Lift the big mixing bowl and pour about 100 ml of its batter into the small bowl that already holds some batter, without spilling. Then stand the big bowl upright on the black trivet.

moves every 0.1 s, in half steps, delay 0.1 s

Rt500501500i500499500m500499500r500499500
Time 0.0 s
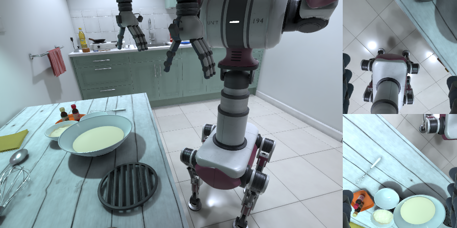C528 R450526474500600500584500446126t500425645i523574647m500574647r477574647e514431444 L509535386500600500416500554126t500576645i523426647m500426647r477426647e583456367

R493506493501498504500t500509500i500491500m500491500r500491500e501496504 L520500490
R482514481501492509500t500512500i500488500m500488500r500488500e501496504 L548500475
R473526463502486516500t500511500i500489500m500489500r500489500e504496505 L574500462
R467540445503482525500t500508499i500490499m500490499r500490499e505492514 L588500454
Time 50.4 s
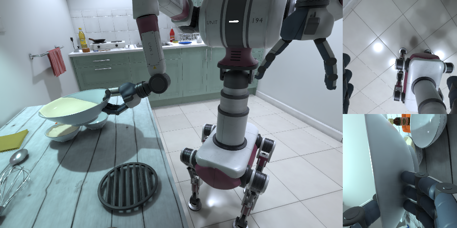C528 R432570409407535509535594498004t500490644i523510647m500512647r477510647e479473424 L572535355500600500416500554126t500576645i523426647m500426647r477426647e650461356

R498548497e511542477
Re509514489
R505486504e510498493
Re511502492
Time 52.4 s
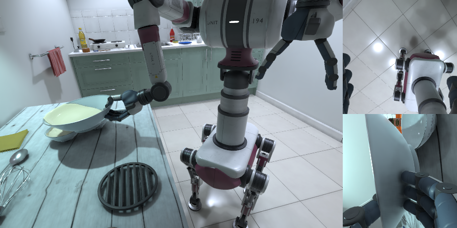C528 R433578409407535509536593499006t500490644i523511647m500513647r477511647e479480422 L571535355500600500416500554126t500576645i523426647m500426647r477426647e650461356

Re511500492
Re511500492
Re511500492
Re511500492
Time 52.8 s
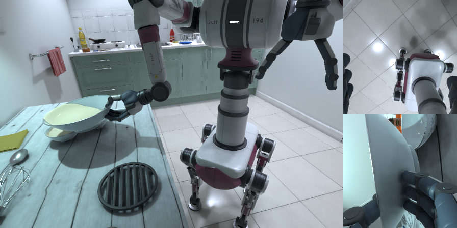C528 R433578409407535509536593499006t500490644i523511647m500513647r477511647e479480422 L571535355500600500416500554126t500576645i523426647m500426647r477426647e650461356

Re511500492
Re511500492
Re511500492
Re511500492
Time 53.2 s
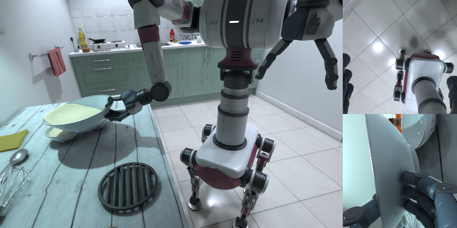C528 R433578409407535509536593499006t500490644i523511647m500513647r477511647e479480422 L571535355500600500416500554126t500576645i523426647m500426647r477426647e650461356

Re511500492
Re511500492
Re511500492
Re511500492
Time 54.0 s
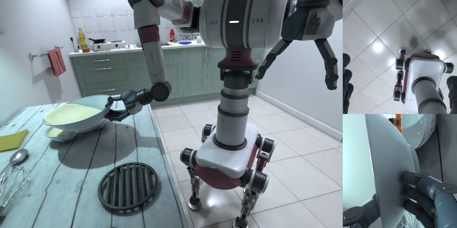C528 R433578409407535509535593499005t500490644i523511647m500513647r477511647e479480422 L571535355500600500416500554126t500576645i523426647m500426647r477426647e650461356

Re511500492
Re511500492
Re511500492
Re511500492
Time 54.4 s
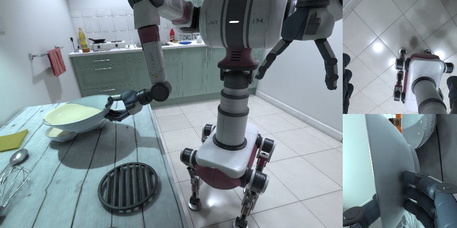C528 R433578409407535509535593499005t500490644i523511647m500513647r477511647e479480422 L571535355500600500416500554126t500576645i523426647m500426647r477426647e650461356

Re511500492
Re511500492
Re511500492
Re511500492
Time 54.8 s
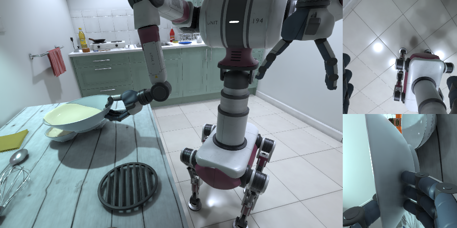C528 R433578409407535509535593499005t500490644i523511647m500513647r477511647e479480422 L571535355500600500416500554126t500576645i523426647m500426647r477426647e650461356

Re511500492
Re511500492
Re511500492
Re511500492
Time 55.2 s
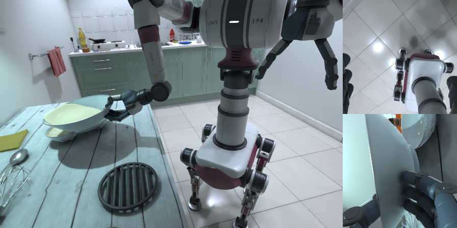C528 R433578409407535509535593499005t500490644i523511647m500513647r477511647e479480422 L571535355500600500416500554126t500576645i523426647m500426647r477426647e650461356

Re511500492
Re511500492
Re511500492
Re511500492
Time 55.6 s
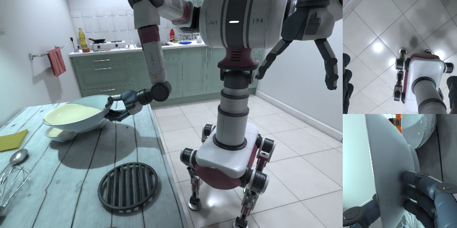C528 R433578409407535509535593499005t500490644i523511647m500513647r477511647e479480422 L571535355500600500416500554126t500576645i523426647m500426647r477426647e650461356

Re511500492
Re511500492
Re511500492
Re511500492
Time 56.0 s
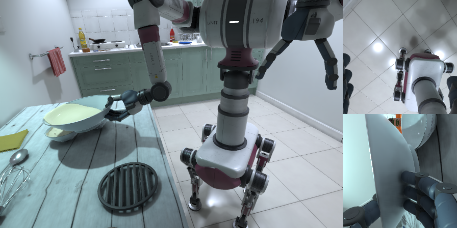C528 R433578409407535509535593499005t500490644i523511647m500513647r477511647e479480422 L571535355500600500416500554126t500576645i523426647m500426647r477426647e650461356

Re511500492
Re511500492
Re511500492
Re511500492
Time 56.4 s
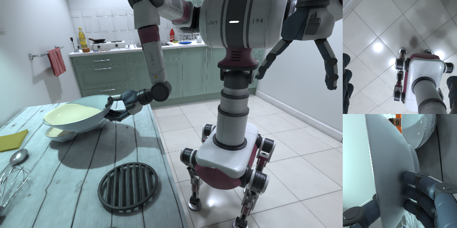C528 R433578409407535509535593499005t500490644i523511647m500513647r477511647e479480422 L571535355500600500416500554126t500576645i523426647m500426647r477426647e650461356

Re511500492
Re511500492
Re511500492
Re511500492
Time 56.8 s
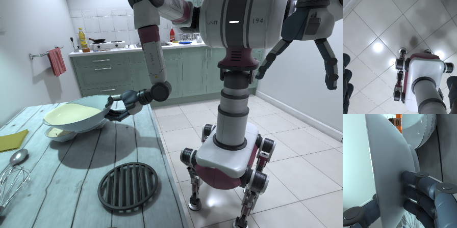C528 R433578409407535509535593499005t500490644i523511647m500513647r477511647e479480422 L571535355500600500416500554126t500576645i523426647m500426647r477426647e650461356

Re511500492
Re511500492
Re511500492
Re511500492
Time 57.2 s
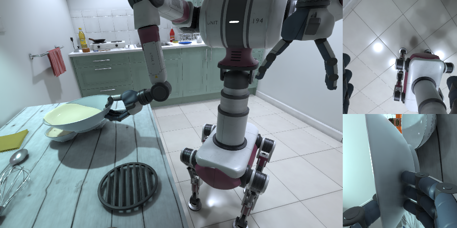C528 R433578409407535509535593499005t500490644i523511647m500513647r477511647e479480422 L571535355500600500416500554126t500576645i523426647m500426647r477426647e650461356

Re511500492
Re511500492
R501492502e513498493
R498482501500502507500e502478503
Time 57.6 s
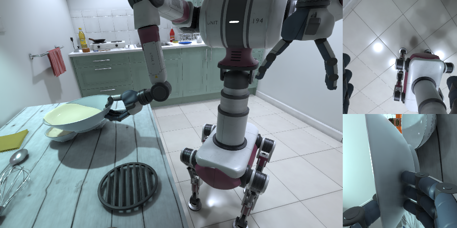C528 R433578409407535509535593499005t500490644i523511647m500513647r477511647e479480422 L571535355500600500416500554126t500576645i523426647m500426647r477426647e650461356

R494468502499502498500e493456517
R491460504498502494500e488440531
R490456503499502491500e488438538 Le499500498
R490454503499502491500e486436542
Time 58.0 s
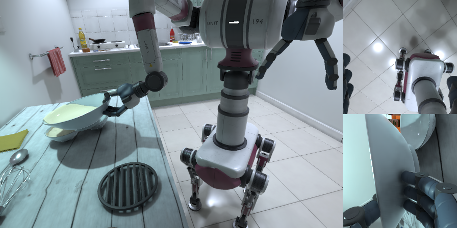C528 R431573410412546509546589497005t500490644i523511647m500513647r477511647e475472427 L571535355500600500416500554126t500576645i523426647m500426647r477426647e650461356

R490456503499502491500e487440544
R490462503500502493500e489450540
R493464500499502496500e493458532
R498476501e502474513
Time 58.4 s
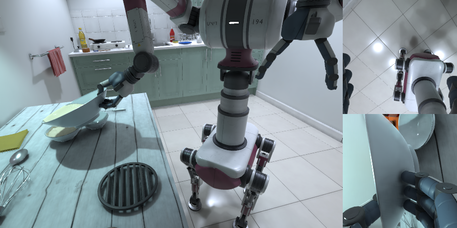C528 R428565410420559509559580495005t500490644i523511647m500513647r477511647e470460439 L571535355500600500416500554126t500576645i523426647m500426647r477426647e650462356

R502488499501502509500e511488495
Re513494491
Re513494491
R504490502e511494492
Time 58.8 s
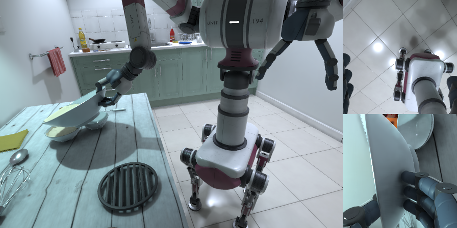C528 R428564410422562510562578494005t500490644i523511647m500513647r477511647e469458442 L571535355500600500416500554126t500576645i523426647m500426647r477426647e650461356

Re511494492
Re513494491
Re513494491
R503492500503500510500e513494488
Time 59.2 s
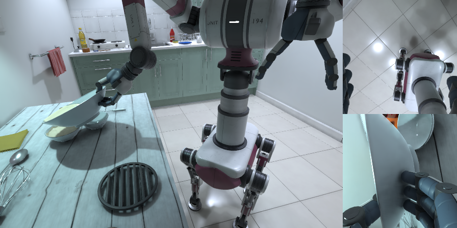C528 R428564410422562510562579494005t500490644i523511647m500513647r477511647e469458442 L571535355500600500416500554126t500576645i523426647m500426647r477426647e650461356

Re513494491
Re513496491
Re512498489
Re512498489
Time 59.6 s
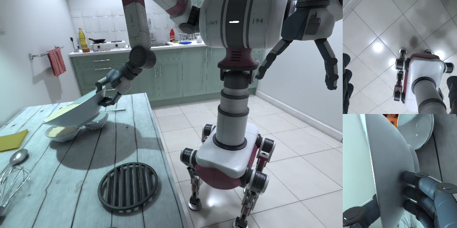C528 R428564410422562510562578495005t500490644i523511647m500513647r477511647e469457442 L571535355500600500416500554126t500576645i523426647m500426647r477426647e650461356

Re513498491
Re513498491
Re512498489
Re512498489
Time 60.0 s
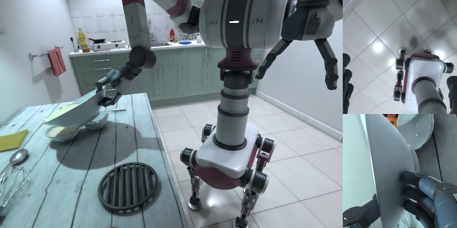C528 R428564410422562510562578495005t500490644i523511647m500513647r477511647e469457442 L571535355500600500416500554126t500576645i523426647m500426647r477426647e650461356

Re512498489
Re512498489
Ri500483493e512498489
Re512498489
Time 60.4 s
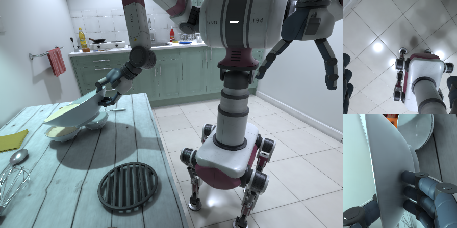C528 R428564410422562510562578495005t500490644i523511647m500513647r477511647e469457442 L571535355500600500416500554126t500576645i523426647m500426647r477426647e650461356

Re512498489
Re512498489
R504496499502500516500e513500483
R504506499502500523500e520514466
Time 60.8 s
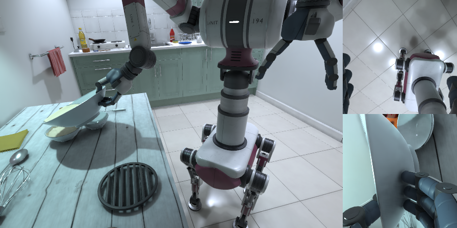C528 R428564410422562510562578494005t500490644i523511647m500513647r477511647e469457442 L571535355500600500416500554126t500576645i523426647m500426647r477426647e650461356

R506518501504500529500e527528449
R504524499505502534500e532542438
R507526500504502536500e534552438 Le500496500
R507528500504500536500e536558440 Le500500500
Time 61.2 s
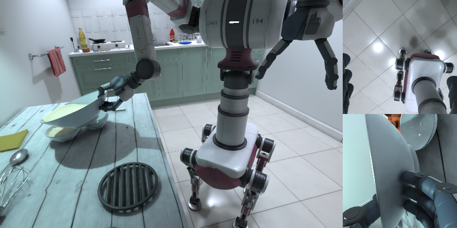C528 R428570410415551510551586495005t500490644i523511647m500513647r477511647e472464435 L571535355500600500416500554126t500576645i523426647m500426647r477426647e650461356

R507530500505500538500e536562444 Le500502500
R506528501505500538500e537566446
R504524502504500536500e533568454
R504520502505500534500e529560465
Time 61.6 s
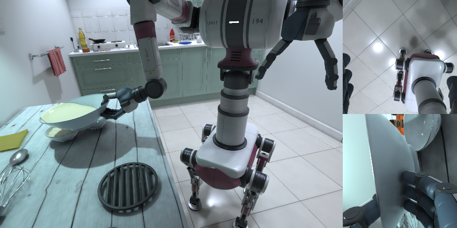C528 R429577410407536511536593497005t500490644i523511647m500513647r477511647e477477424 L571535355500600500416500554126t500576645i523426647m500426647r477426647e650461356

R504514502505500528500e521548475
R503502500e520522483
Re515510489
R501492502502502516500e510504493
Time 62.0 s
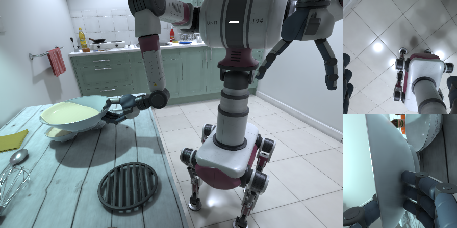C528 R429580410405528511528596498006t500490644i523511647m500513647r477511647e480486420 L571535355500600500416500554126t500576645i523426647m500426647r477426647e650461356

Re510506493
Re510504493
Re511502495
Re513504493
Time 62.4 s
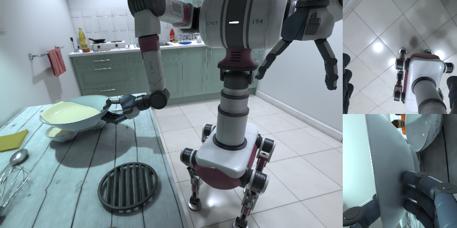C528 R429580410405528511528596498005t500490644i523511647m500513647r477511647e480486420 L571535355500600500416500554126t500576645i523426647m500426647r477426647e650461356

Re513504493
R500494500502500516500e510506493
Re513504493
Re513502493
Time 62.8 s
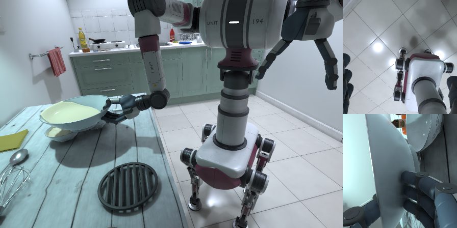C528 R429580410404527511527596498005t500490644i523511647m500513647r477511647e480487420 L571535355500600500416500554126t500576645i523426647m500426647r477426647e650461356

Re513500493
Re513500493
Re513500493
Re513500493
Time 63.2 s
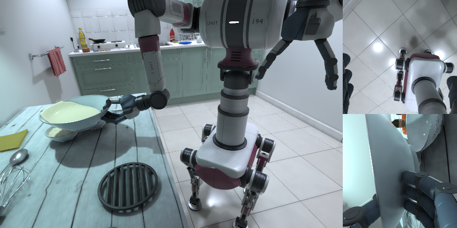C528 R429580410404527511527596498005t500490644i523511647m500513647r477511647e480487420 L571535355500600500416500554126t500576645i523426647m500426647r477426647e650461356

Re513500493
Re513500493
Re513500493
R506494498e514500492
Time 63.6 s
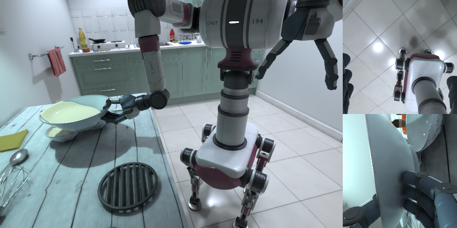C528 R429580410404527511527596498005t500490644i523511647m500513647r477511647e480487420 L571535355500600500416500554126t500576645i523426647m500426647r477426647e650461356

R514492492502498513500e519500489
R524492482502494513500e524502485
R533492474502492516500e532502482
R542490462502490516500e539500479
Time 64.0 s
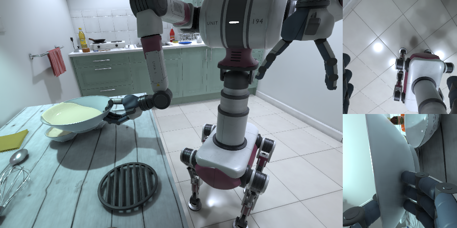C528 R433580407404527509527596499005t500490644i523511647m500513647r477511647e481487419 L571535355500600500416500554126t500576645i523426647m500426647r477426647e650461356

R553490454502486516500e545500477
R565492446502484513500e551502475
R567490442501484514500e554502476
R567492442501482514500e537510483
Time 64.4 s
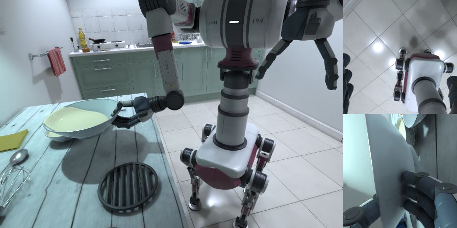C528 R444580397404527499527596502005t500490644i523511647m500513647r477511647e489486415 L571535355500600500416500554126t500576645i523426647m500426647r477426647e650461356

R567494442502482516500e528514487
R567496442501482514500e516520491
R567496442501480514500e520518490
R567498442499478516500e531518488
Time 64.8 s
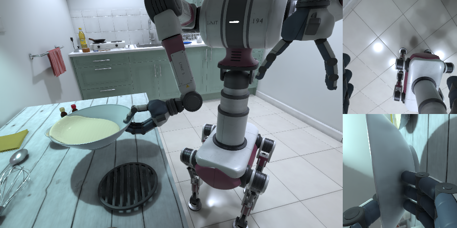C528 R459580384405528486527596507005t500490644i523511647m500513647r477511647e493489413 L571535355500600500416500554126t500576645i523426647m500426647r477426647e650461356

R567500442499478516500e525526490
R565502443498476514500e523524491
R560506447498474514500e520524493
R557508452498474514500e518524494
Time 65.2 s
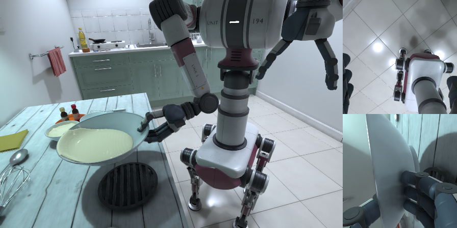C528 R473581371409528469525596512005t500490644i523511647m500513647r477511647e497494411 L571535355500600500416500554126t500576645i523426647m500426647r477426647e650461356

R548510461498474514500e512526496
R535512473498474514500e500526500
R522514482495474514500e498520501
R508514494494478512500e498512501
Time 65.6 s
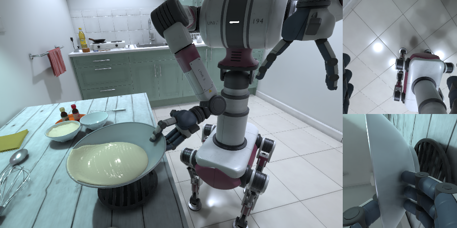C528 R483585363417528452522596518005t500490644i523511647m500513647r477511647e497499411 L571535355500600500416500554126t500576645i523426647m500426647r477426647e650461356

R502512503494482512500e504508499
R499508506494486512500e504506499
R497504507494490512500e503504500
hold
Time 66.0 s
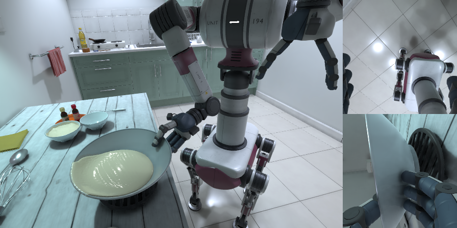C528 R483588363424528442519596521005t500490644i523511647m500513647r477511647e496500411 L571535355500600500416500554126t500576645i523426647m500426647r477426647e650461356

R498496504
hold
R500492500490500510500
R501492502487500509500
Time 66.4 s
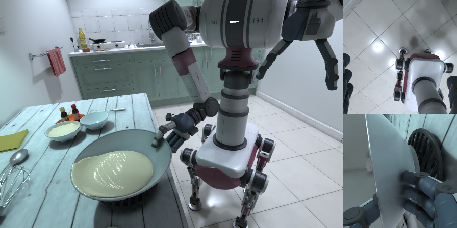C528 R483589363424528441519596521005t500490644i523511647m500513647r477511647e496501411 L571535355500600500416500554126t500576645i523426647m500426647r477426647e650461356

hold
R501492502490500510500
Ri500482492
R500492500490502510500
